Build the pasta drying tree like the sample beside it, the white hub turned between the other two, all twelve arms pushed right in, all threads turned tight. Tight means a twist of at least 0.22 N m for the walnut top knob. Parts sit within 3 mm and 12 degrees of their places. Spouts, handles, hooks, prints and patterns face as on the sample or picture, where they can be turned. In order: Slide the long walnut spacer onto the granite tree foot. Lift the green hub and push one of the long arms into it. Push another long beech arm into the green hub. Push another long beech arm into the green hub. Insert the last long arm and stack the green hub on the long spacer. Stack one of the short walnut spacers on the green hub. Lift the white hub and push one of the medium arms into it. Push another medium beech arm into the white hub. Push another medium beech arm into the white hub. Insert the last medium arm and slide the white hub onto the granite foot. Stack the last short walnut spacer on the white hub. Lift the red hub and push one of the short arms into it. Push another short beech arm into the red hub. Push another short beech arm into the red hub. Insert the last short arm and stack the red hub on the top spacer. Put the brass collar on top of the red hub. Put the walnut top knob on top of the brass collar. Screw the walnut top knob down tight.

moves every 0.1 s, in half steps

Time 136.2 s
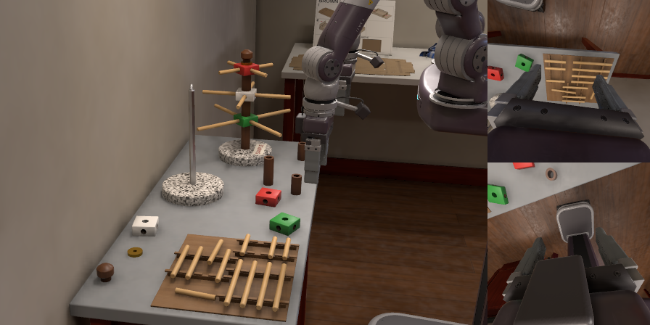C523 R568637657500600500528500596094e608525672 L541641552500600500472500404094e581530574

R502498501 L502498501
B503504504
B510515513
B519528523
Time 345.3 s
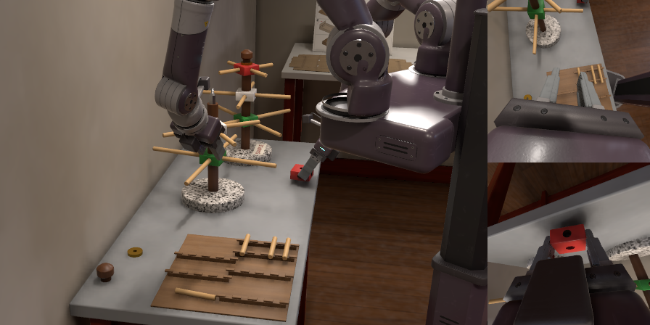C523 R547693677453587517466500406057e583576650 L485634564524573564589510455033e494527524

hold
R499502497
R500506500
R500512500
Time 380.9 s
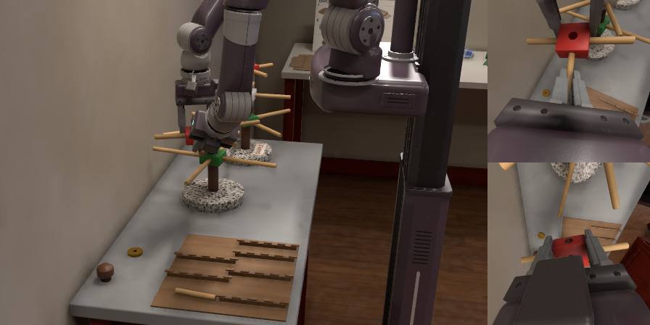C523 R473638602500600501599500515057e515533630 L478637578466565569594532516010e511532547

L501498514
L500498519
L499498521
L499498525
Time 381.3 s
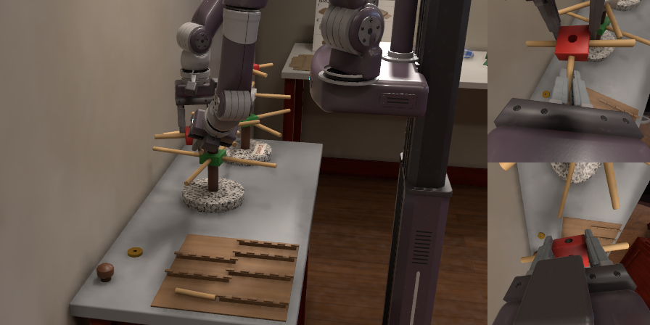C523 R473637602500600501599500515057e515533630 L477637580466565568594532516010e511532548

L498498529
L499500532
L499498528
L501498522
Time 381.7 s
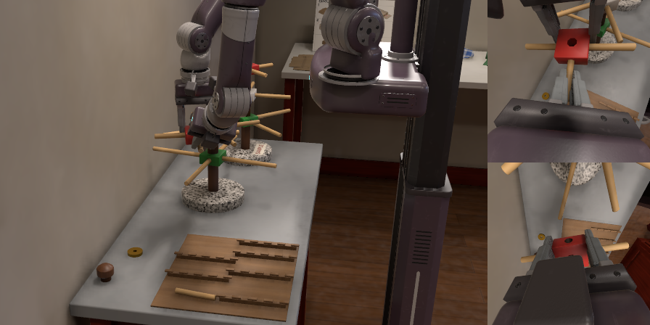C523 R473637603500600502599499515057e515533630 L477637582466566567594532516011e510531551

L503496507500500500500
L505494496498500499523
L504494498498500499500
R504498498
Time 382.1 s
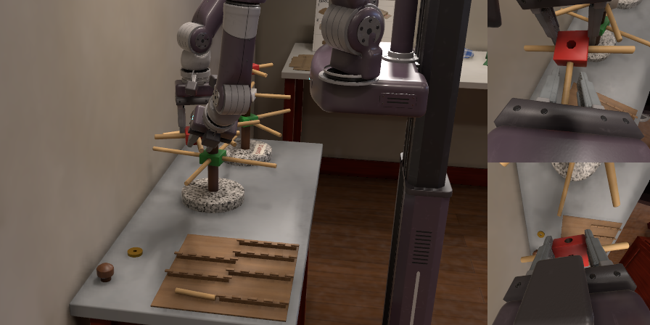C523 R473637601500600501599500516057e516533630 L477636581467567566594531515034e511530551

hold
L503496502
L508490495
L512478488
L520458479493498500500
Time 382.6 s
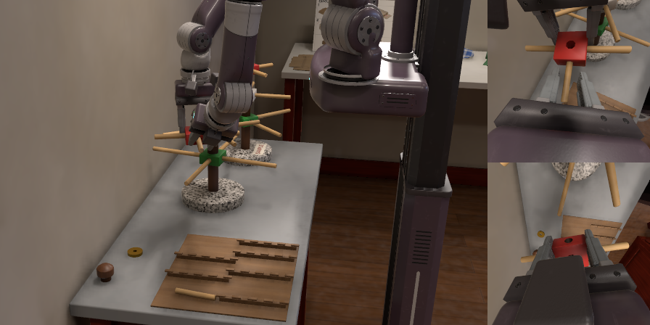C523 R473637601500600500599500516057e516533630 L478635580467567566594531515034e513528550

L526446474485494498500
L524450477482494496500
L518462485483496497500
L510480495489498498500
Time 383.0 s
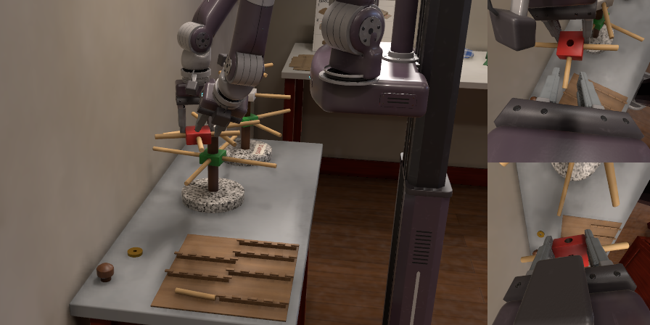C523 R473637601500600500599500516057e516533630 L482624575465575557594532516034e522516554

hold
hold
L503498499
hold
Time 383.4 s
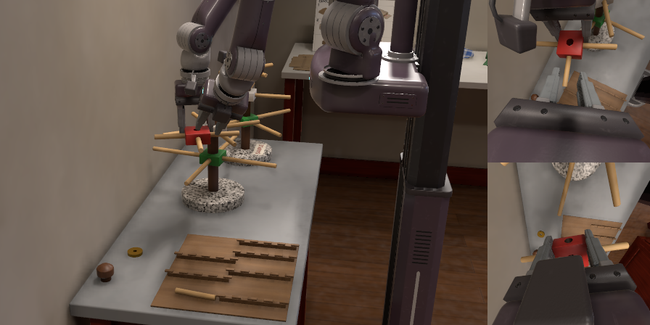C523 R473637601500600500599500516057e516533630 L482624574466576555594532515034e523514555

R503496502500496500500
R503498502500476500500 L502498504
R502498501500450500500
R502498501500426500500
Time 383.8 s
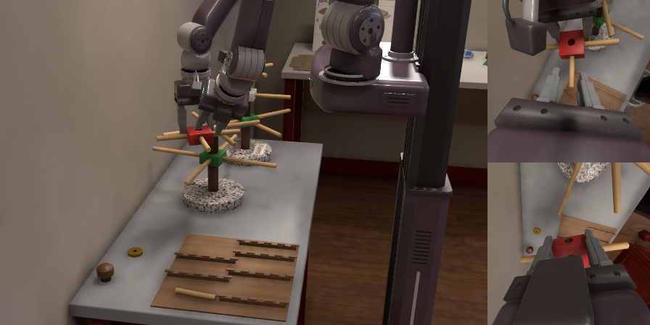C523 R473637601500600501594500534057e516533630 L483624575466576555594532515034e523514555

R502498501498410499500
R503498502498402499500
R502498504500400500500 L502500504501500498490
R502498504500402500500 L505506515509502494500
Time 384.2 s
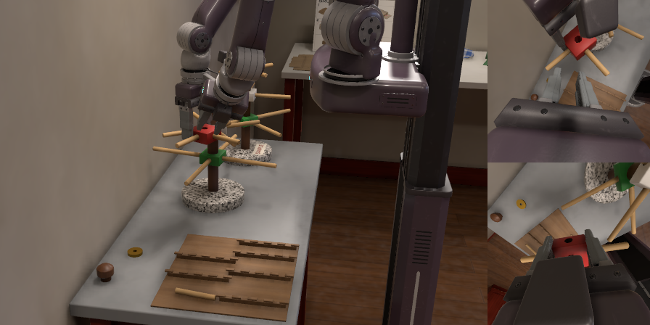C523 R473637601500600500557500582057e516533630 L483624575466576555594531515029e522515555

R502498501500404500500 L508516529516504489500
R502498501500418500500 L508530540521506485500
R502498501500436500500 L505540545522506483500
R502498501498464499500 L500544535516502489500
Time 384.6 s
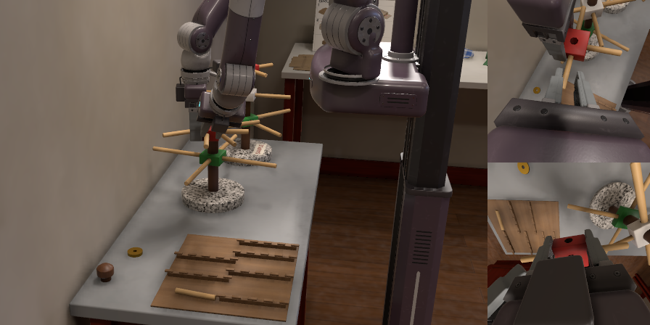C523 R473637601500600501490499600057e516533630 L483630582476570567597518515024e513523552

L496540521
R503496502500498500500 L498528511500500500500
L501516506499500502476
L502506501499500502500
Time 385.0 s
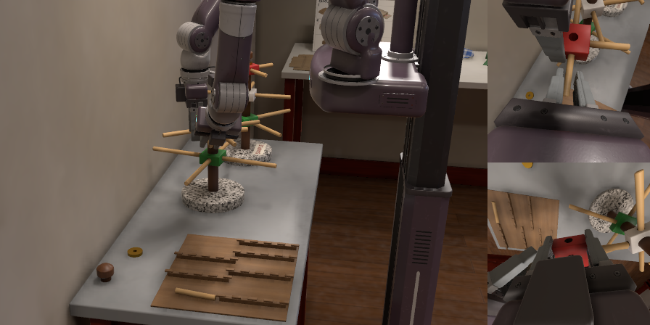C523 R473637601500600500484500599057e516533630 L482637585478568569597516515011e509530552

R503498502
hold
hold
hold
R502496504500500500515
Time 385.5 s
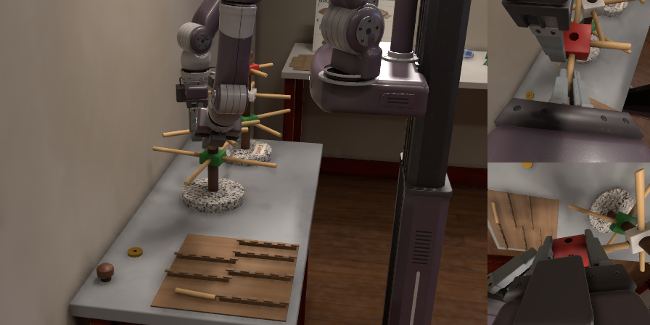C523 R473637601500600500485500599057e516533630 L483637585478568570597516515010e509530552

hold
hold
hold
R502494501
R502484501501500503500
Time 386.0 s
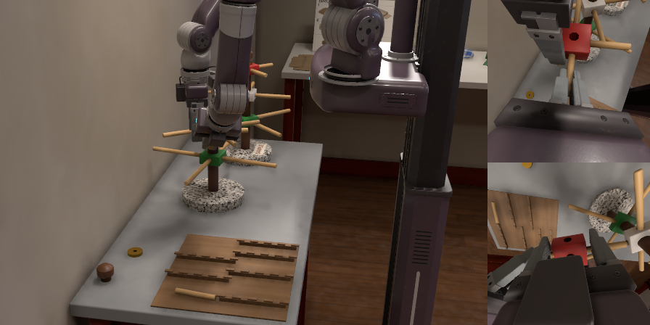C523 R473637601500600500485500599072e516533630 L482637585478569569597516515010e509530552

R504472500500500507500
R512466503499500513500
R520470505498500522500
R532480508497500531500
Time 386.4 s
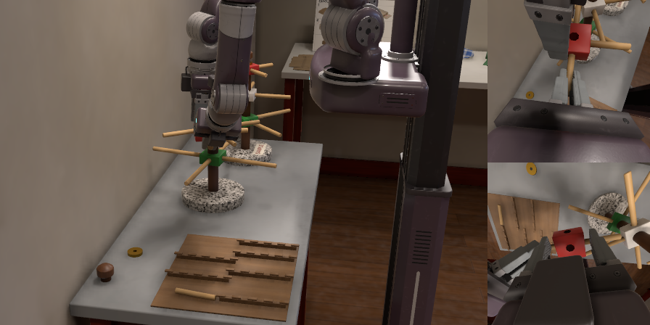C523 R475631601490599500485498599072e521525631 L482637585478569569597516515010e509530552

R539488510496500533500
R541492509496500533500
R536498506494500529500e543484498
R528508503494498525500
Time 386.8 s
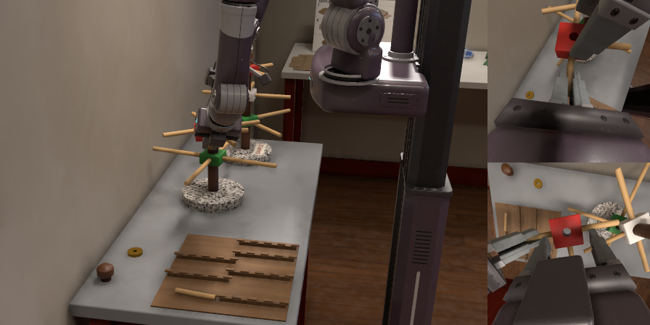C523 R482630603468595498485498599072e532519631 L483637585478569569597516515010e509530552

R520516503496500521500
R511518505498500518500
R507520504498500515500
R502522504498500511500
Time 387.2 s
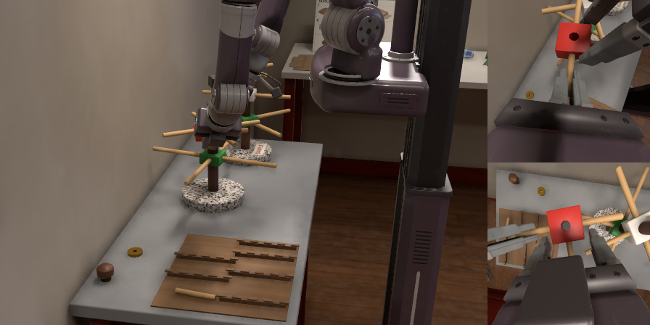C523 R485634603454589495485498599072e538525633 L483637585478569569597516515010e509530552

R499520502499500506500
R496516502
R497508501
R499502502
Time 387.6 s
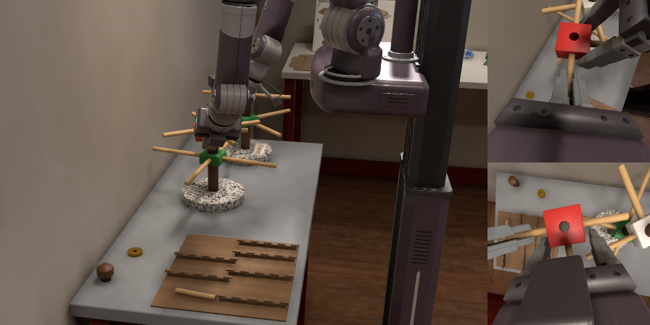C523 R484637603451587494485498599072e539529633 L482637585478569569597516515010e509530552

hold
hold
R503498502500500500460
R503498502500500500460
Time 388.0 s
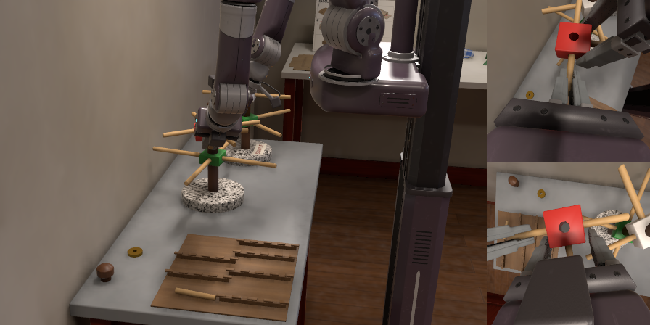C523 R484638603452587494485498599058e539529633 L483637585478569569597516515010e509530552

R501498503500500500460
R501498503500500500490
R502498504500500500490
R503498502499500502490
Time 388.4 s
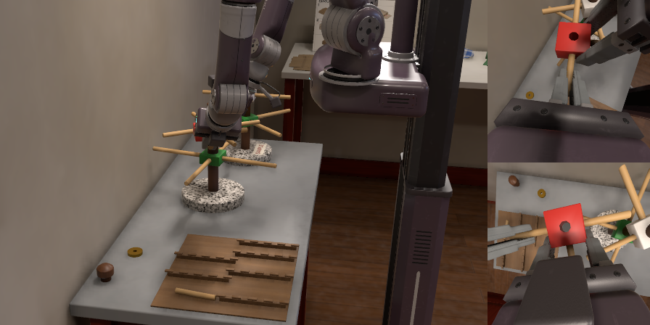C523 R484638603452587494485498599057e538529633 L482637585478569569597516516010e509530552

hold
hold
hold
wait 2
L502498501500500500523
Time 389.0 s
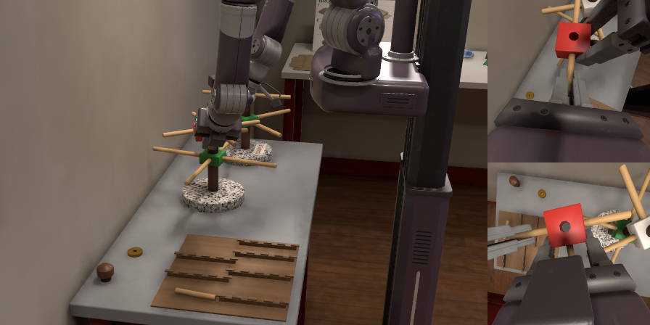C523 R484638603451587494485499599057e539529634 L482637585478569569597516515010e509530552

hold
hold
hold
L504492498
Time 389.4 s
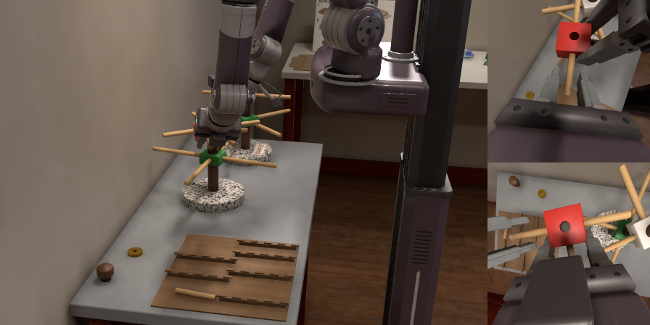C523 R484638603451587494485499599057e539529634 L482637585478569569597516515033e509530552

L507482493
L512466484500498500500
L516448474
L514462462501488498500
